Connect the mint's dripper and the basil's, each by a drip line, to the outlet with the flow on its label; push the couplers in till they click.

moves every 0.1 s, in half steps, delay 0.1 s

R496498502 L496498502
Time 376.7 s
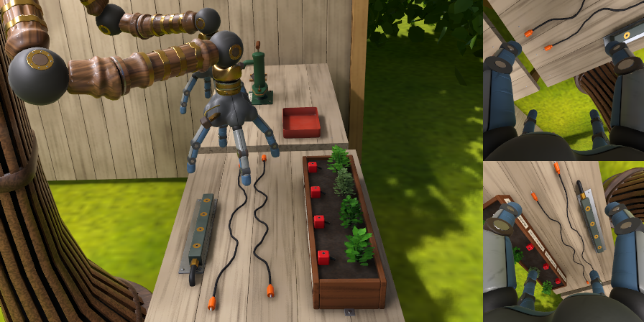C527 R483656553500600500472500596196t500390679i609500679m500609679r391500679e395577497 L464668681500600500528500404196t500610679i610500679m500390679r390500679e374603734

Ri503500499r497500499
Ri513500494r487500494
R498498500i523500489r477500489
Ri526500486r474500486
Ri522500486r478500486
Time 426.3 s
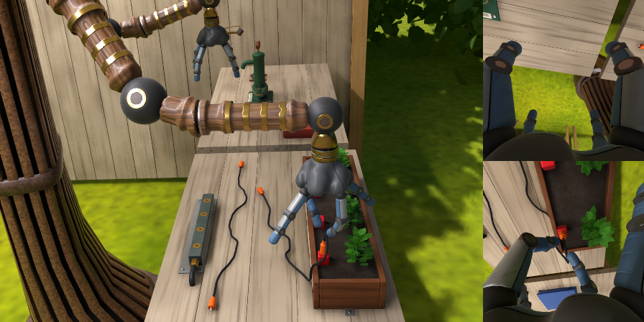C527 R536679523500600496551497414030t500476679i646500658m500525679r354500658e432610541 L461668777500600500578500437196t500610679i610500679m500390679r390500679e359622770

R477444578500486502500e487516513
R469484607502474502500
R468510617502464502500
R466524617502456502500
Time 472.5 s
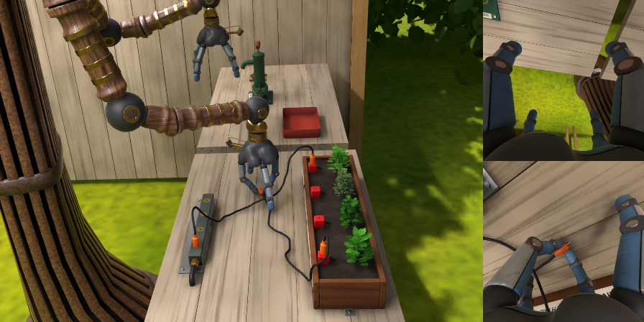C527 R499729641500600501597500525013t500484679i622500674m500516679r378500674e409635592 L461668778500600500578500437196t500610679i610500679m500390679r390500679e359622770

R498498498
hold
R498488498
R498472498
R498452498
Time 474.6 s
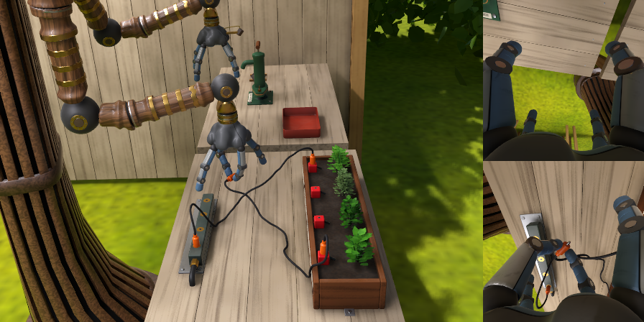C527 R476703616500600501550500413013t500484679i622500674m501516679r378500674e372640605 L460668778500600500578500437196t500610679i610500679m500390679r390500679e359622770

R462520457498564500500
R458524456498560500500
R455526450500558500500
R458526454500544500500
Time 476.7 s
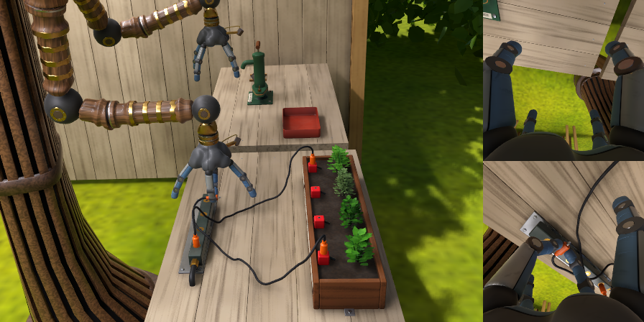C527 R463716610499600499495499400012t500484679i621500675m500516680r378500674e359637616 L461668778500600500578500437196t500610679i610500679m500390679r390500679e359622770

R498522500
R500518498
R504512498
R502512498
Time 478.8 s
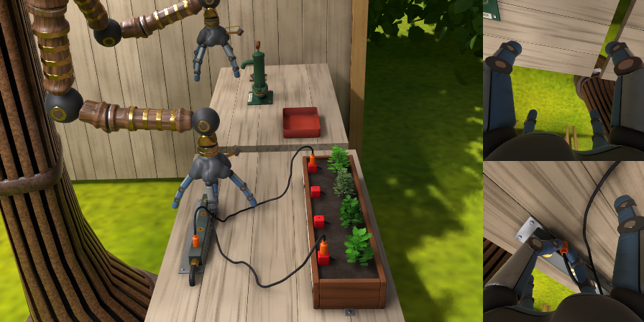C527 R463724611500600500495500400012t500485679i623500674m504516679r377500674e359637617 L461668778500600500578500437196t500610679i610500679m500390679r390500679e359622770

R510492497i495500503m496470480r505500502
R512482497t500518489i495500503m497473482r506500503
R512474497t500512493i495500502m497481489r505500502
R510466497t500510495m497485492
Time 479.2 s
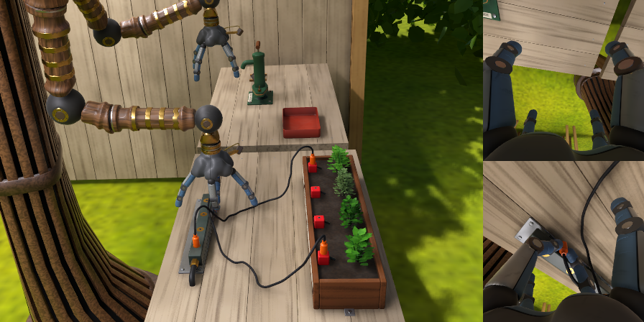C527 R465721611500600500495500400011t500485679i617500677m503516679r383500676e362638615 L460668778500600500578500437196t500610679i610500679m500390679r390500679e359622770

R504460498
R498458498
R492462499
R488468499t500512493i501500500m498483490
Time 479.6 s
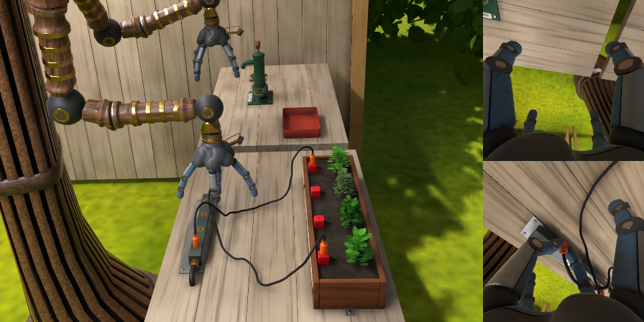C527 R465712611500600500495500400012t500484679i615500677m502516680r385500677e361638616 L461668778500600500578500437196t500610679i610500679m500390679r390500679e359622770

R492482499t500511494m498484491
R496494496
R498500496
hold
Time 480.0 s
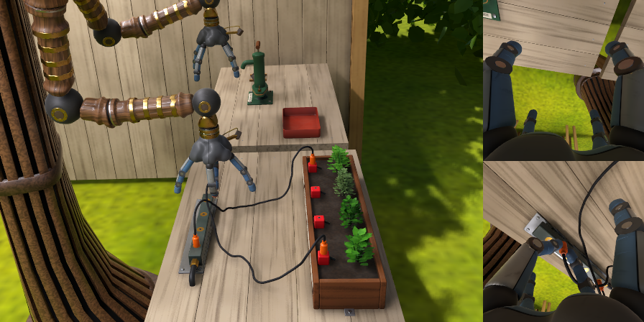C527 R464710611500600500495500400012t500484679i616500677m502516680r385500677e360637616 L461668778500600500578500437196t500610679i610500679m500390679r390500679e359622770

hold
hold
hold
hold
Re505498508
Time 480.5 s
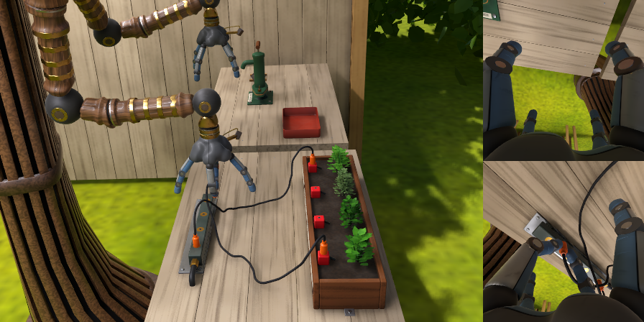C527 R464710611500600500495500400012t500484679i616500677m502516680r385500677e360637616 L461668778500600500578500437196t500610679i610500679m500390679r390500679e359622770

hold
Re505498516
Re506496522
Re506496520
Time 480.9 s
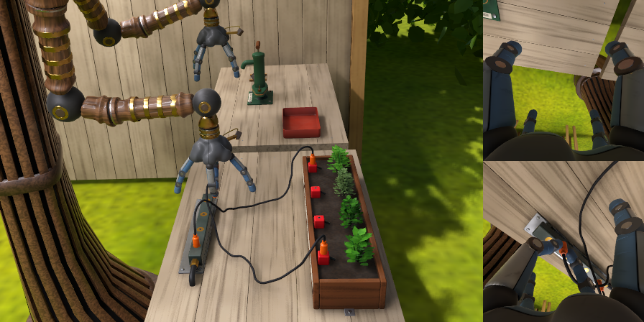C527 R464710611499600500495500400012t500484679i616500677m502516680r385500677e360637620 L461668778500600500578500437196t500610679i610500679m500390679r390500679e359622770

R491496491
R476492480
R461490465
R451488448e468486529
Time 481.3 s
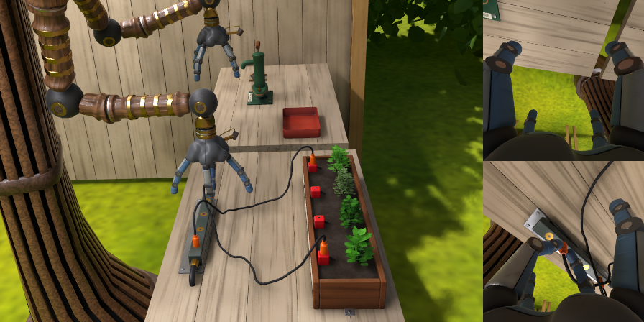C527 R459708607500600500495500400012t500484679i616500677m502516680r385500677e357635624 L461668778500600500578500437196t500610679i610500679m500390679r390500679e359622770

R454490430498502498500t500512494m498483490
R468494410496502498500t500514492m498480488
R484500405496500498500t500516491m498477486
R498504412t500514492i499500500m499480488
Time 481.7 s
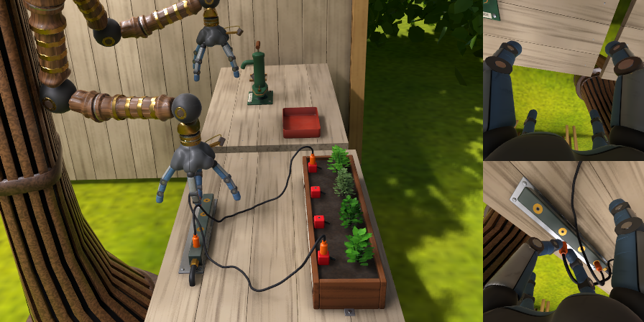C527 R452707589502600498495498400012t500485679i616500677m501516680r385500677e353634626 L460668778500600500578500437196t500610679i610500679m500390679r390500679e359622770

R506506429t500515491m499477486
R510504449498502500500t500513492m499480488
R507502467t500510494m498484491
R503500486
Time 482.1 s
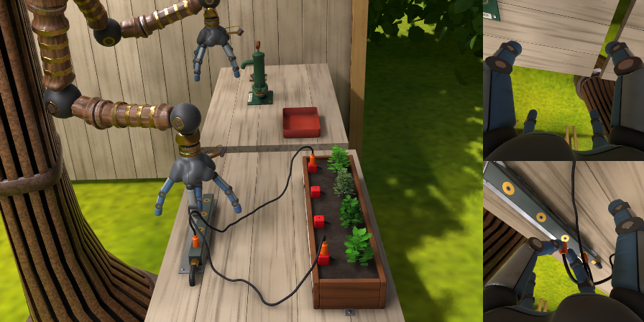C527 R454708577502600497494498400012t500484679i615500677m502516680r385500677e358636622 L461668778500600500578500437196t500610679i610500679m500390679r390500679e359622770

hold
hold
hold
hold
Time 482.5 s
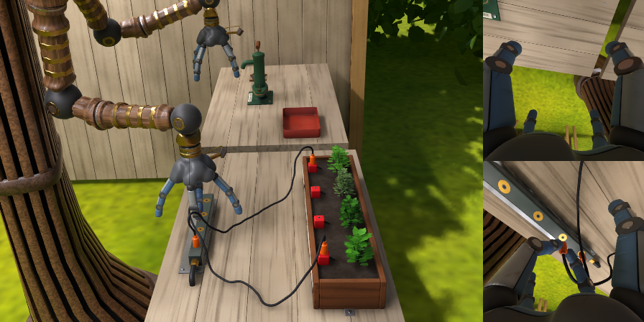C527 R454708577502600497494497400012t500484679i615500677m501516680r385500677e358636622 L461668778500600500578500437196t500610679i610500679m500390679r390500679e359622770

hold
hold
hold
hold
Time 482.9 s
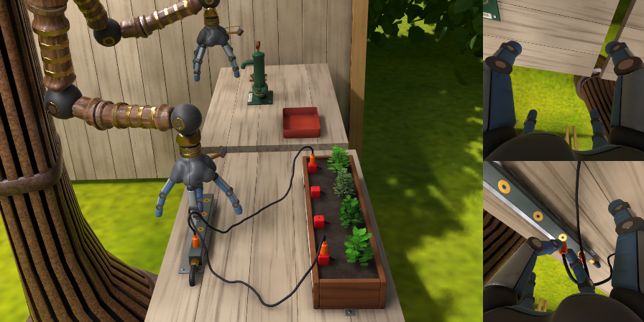C527 R454708577502600497494497400012t500484679i615500677m501516680r385500677e358636622 L461668778500600500578500437196t500610679i610500679m500390679r390500679e359622770

hold
R498512498
R498524498500498498500
R500524496
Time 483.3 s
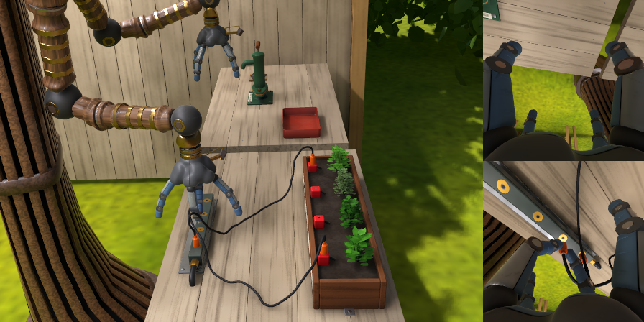C527 R454711577502600497495497400012t500484679i615500677m501516680r385500677e358636622 L461668778500600500578500437196t500610679i610500679m500390679r390500679e359622770

R500518496
R500514496
R498510498
R498510498
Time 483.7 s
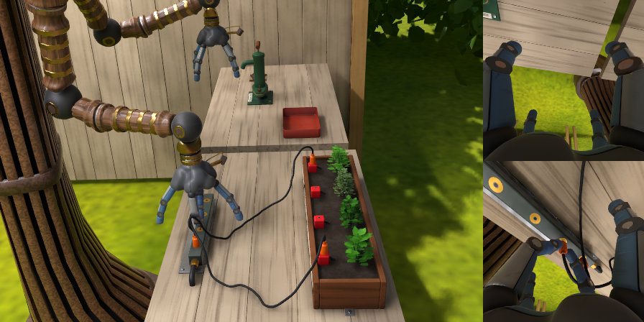C527 R454714577502600497495497400012t500484679i615500677m501516680r385500677e358636622 L461668778500600500578500437196t500610679i610500679m500390679r390500679e359622770

R498512498
R498514498t500512494i501500500m499483490
R498516498t500514493m499480489
R498514498t500515491m499477486
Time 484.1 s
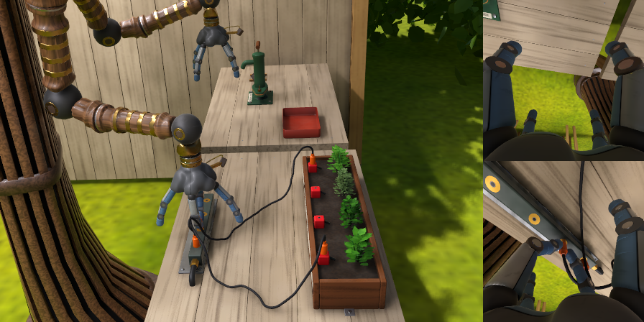C527 R454716577503600497495497400012t500485679i616500677m501516679r385500677e358636621 L460668778500600500578500437196t500610679i610500679m500390679r390500679e359622770

Rt500517490m499475484
Rt500519489m499472482
Rt500520488m499469480
Rt500524484i501500499m498464474r498500499
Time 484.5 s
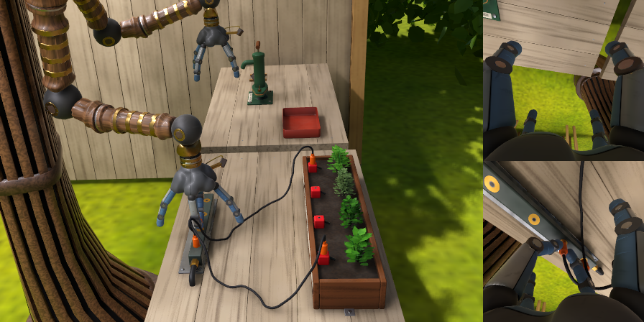C527 R454716577503600497495497400011t500485679i616500677m502516679r385500677e358636621 L460668778500600500578500437196t500610679i610500679m500390679r390500679e360622770

R496514498t500535473i502500499m498451456r497500499
R496516498t500538470i501500499m498448451r498500500
R496522498m498448450r500500501
R494528499t500537470i499500501r502500501
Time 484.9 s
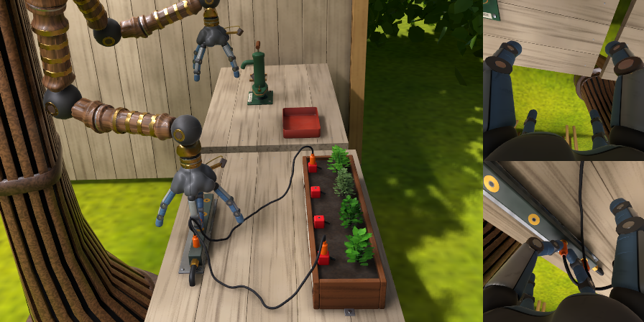C527 R454716577503600497495497400010t500487678i617500676m502516679r382500677e358636621 L460668778500600500578500437196t500610679i610500679m500390679r390500679e360622770

R494532499r501500500
R494532499
Rm498448451r501500500
hold
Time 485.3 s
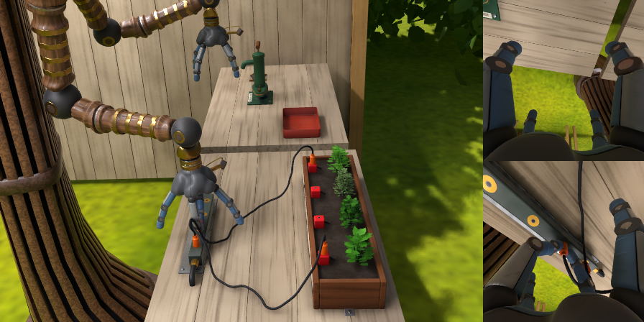C527 R454718577503600496495496400009t500487677i616500677m503515678r385500677e358636621 L460668778500600500578500437196t500610679i610500679m500390679r390500679e360622770

hold
R496516496
R498504496
R500498496
R498494496
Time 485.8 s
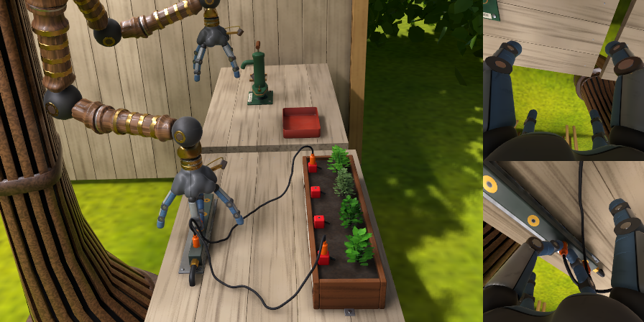C527 R454717577502600497495497400010t500486678i616500677m502515678r385500677e358636621 L461668778500600500578500437196t500610679i610500679m500390679r390500679e360622770

Re505498506
hold
hold
hold
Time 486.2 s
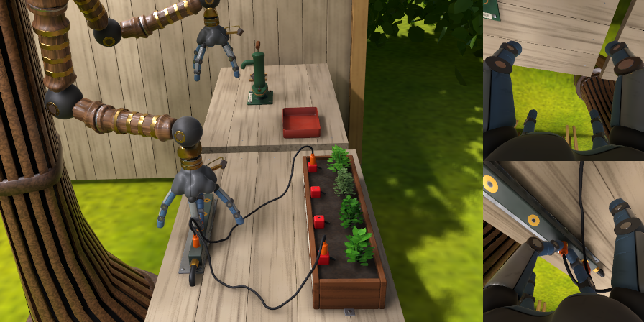C527 R454717577502600497495497400010t500486678i616500677m502515679r385500677e358636622 L461668778500600500578500437196t500610679i610500679m500390679r390500679e359622770

R500498496t500537471m498448452r499500500
R500500496t500527480i507500496m498459467r492500496
Rt500506494i520500488m498485489r480500489
Rt500491500i521500487m498507499r477500486
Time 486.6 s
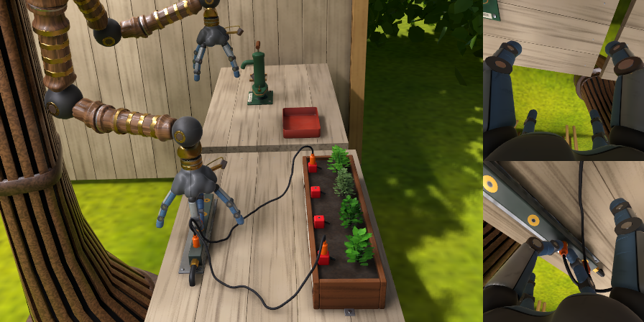C527 R454717577502600497495497400011t500485678i623500674m502515679r377500674e358636622 L460668778500600500578500437196t500610679i610500679m500390679r390500679e359622770

R498502498t500489501i516500489m497510500r480500487
Rt500490502i513500490m497511501r486500489
Rt500495502i509500493m498510502
Rt500499500m499507501
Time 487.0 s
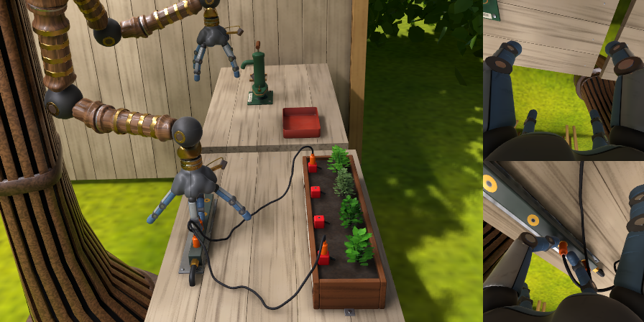C527 R454717577503600497495497400032t500474679i643500660m500525678r357500660e358636622 L461668778500600500578500437196t500610679i610500679m500390679r390500679e359622770

Rt500501500i503500497r496500496
R500502498m500502501
Rt500501500
Rm500499501
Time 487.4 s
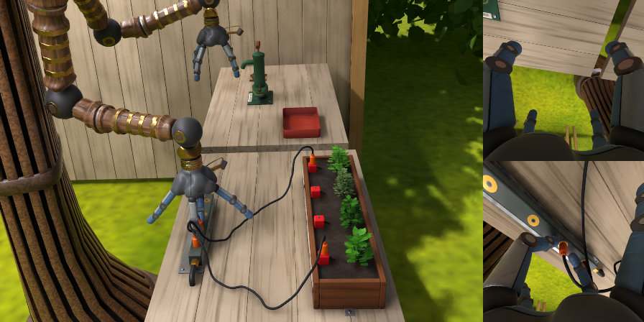C527 R454717577502600497495497400034t500475679i645500657m500528680r357500661e358636622 L461668778500600500578500437196t500610679i610500679m500390679r390500679e359622770

Rm500498500
Rm500498500
R498500498i500500501m500498500
R498486498m500498500
R498466498i500500501m500498499
R500442498502500500500m500498499
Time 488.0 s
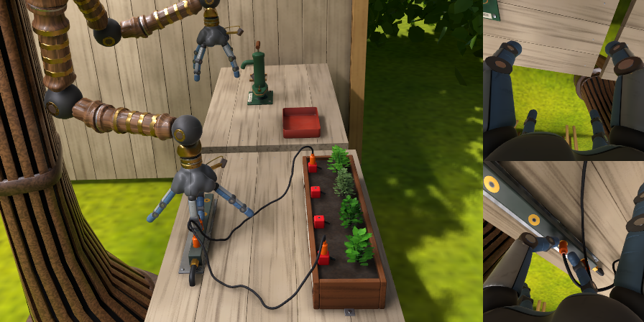C527 R454714577503600497495497400031t500475679i646500657m500525679r357500661e358636622 L461668778500600500578500437196t500610679i610500679m500390679r390500679e359622770

R500422496502500502500
R502408496504500504500i501500499
R506398497
R508402497504500502500
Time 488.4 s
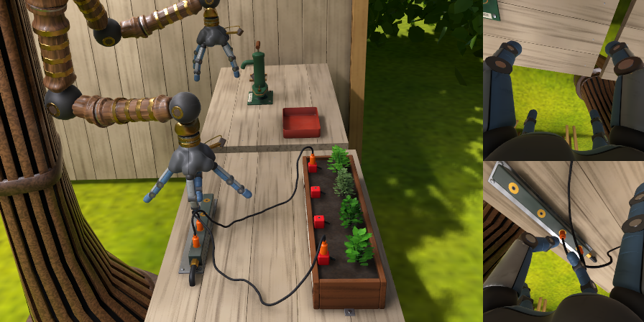C527 R455694577502600498495499400030t500475679i644500659m500524679r357500660e359636620 L461668778500600500578500437196t500610679i610500679m500390679r390500679e359622770

R508414497
R508432497e527508484
R506450495500500500500
R502472498
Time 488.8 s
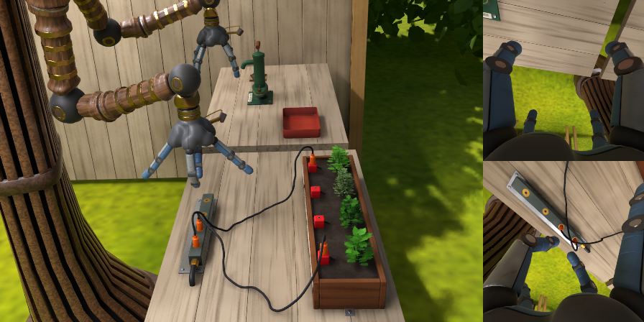C527 R456678577502600499495499400030t500475679i644500659m500524679r357500660e364638617 L461668778500600500578500437196t500610679i610500679m500390679r390500679e359622770

R500490498
hold
hold
R500500498
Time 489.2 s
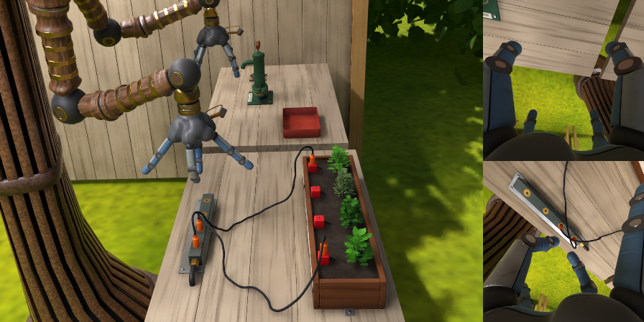C527 R457677577502600499495499400030t500475679i644500659m500524679r357500660e364638616 L461668778500600500578500437196t500610679i610500679m500390679r390500679e359622770

hold
R500500498500500498500
R500498498
R500498498
hold
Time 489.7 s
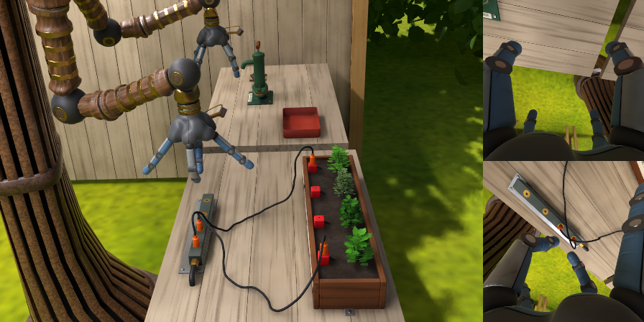C527 R457677577502600499495499400030t500475679i644500659m500524679r357500660e364638616 L461668778500600500578500437196t500610679i610500679m500390679r390500679e359622770

hold
hold
hold
hold
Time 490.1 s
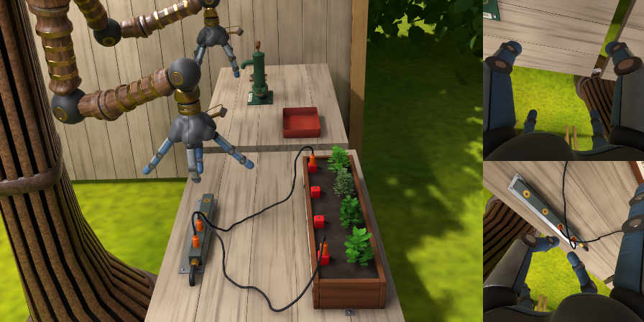C527 R457677577502600499495499400030t500475679i644500659m500524679r357500660e364638616 L461668778500600500578500437196t500610679i610500679m500390679r390500679e359622770

hold
hold
hold
hold
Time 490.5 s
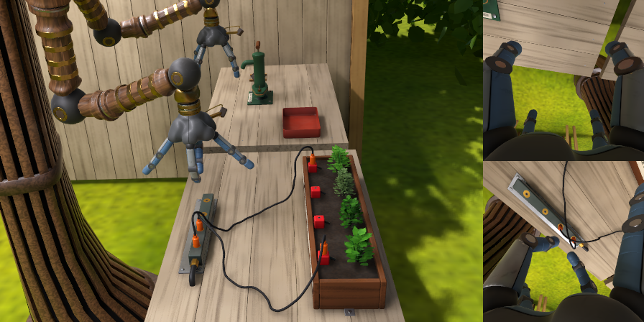C527 R457677577502600499495499400030t500475679i644500659m500524679r357500660e364638616 L461668778500600500578500437196t500610679i610500679m500390679r390500679e359622770

done
